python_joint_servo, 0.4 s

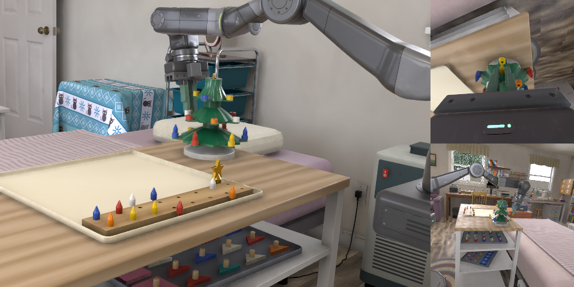R joints -10 75 17 4 102 -163, 768 73 902, -25 3 -97, -12 -99 0, 10. Torso joints 447. Base. Camera -380 1074 1158, 70 -67 -22, -68 -73 6
arm.servo_j([-0.172, 1.315, 0.291, 0.076, 1.779, -2.843])
arm.gripper.move(0.010)
torso.move(0.447)
base.move(0.000, 0.000, 0.000)

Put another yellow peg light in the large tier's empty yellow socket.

arm.servo_j([-0.172, 1.288, 0.362, 0.071, 1.731, -2.846])
arm.gripper.move(0.008)
